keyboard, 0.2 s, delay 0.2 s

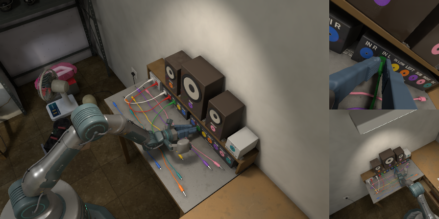R 114 1114 753, 90 22 38, 43 -33 -84, 10. Base. Camera 1167, -2 78 62, 100 3 0

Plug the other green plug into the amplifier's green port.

> d5 r1 w3 x10
